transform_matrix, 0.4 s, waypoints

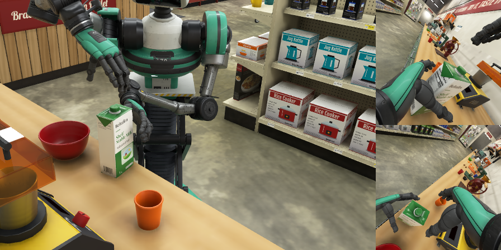R 585 -148 292, 0 0 -100, 49 87 0, 96, tips 15 -10 123, 21 105 124, 4 104 125, -12 105 122, -28 103 103. L 543 -126 130, 83 -51 -21, -53 -85 -5, 96, tips 15 26 115, 21 -120 115, 3 -121 117, -13 -120 113, -28 -115 94. Camera 1513 -24 670, -88 9 -48, 7 100 5
right matrix: -0.873 0.488 0.002 0.585 0.488 0.873 0.000 -0.148 -0.002 0.001 -1.000 0.292; gripper: 0.096; thumb: 0.015 -0.010 0.123; index: 0.021 0.105 0.124; middle: 0.004 0.104 0.125; ring: -0.012 0.105 0.122; little: -0.028 0.103 0.103
left matrix: 0.156 -0.529 0.834 0.543 -0.151 -0.847 -0.509 -0.126 0.976 -0.047 -0.212 0.130; gripper: 0.096; thumb: 0.015 0.026 0.115; index: 0.021 -0.120 0.115; middle: 0.003 -0.121 0.117; ring: -0.013 -0.120 0.113; little: -0.028 -0.115 0.094

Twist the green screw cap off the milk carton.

right matrix: -0.873 0.488 0.002 0.584 0.488 0.873 0.000 -0.147 -0.002 0.001 -1.000 0.292
left matrix: 0.156 -0.529 0.834 0.542 -0.151 -0.847 -0.509 -0.124 0.976 -0.047 -0.212 0.130; thumb: 0.015 0.027 0.115; middle: 0.004 -0.121 0.117; ring: -0.013 -0.121 0.113; little: -0.028 -0.117 0.092
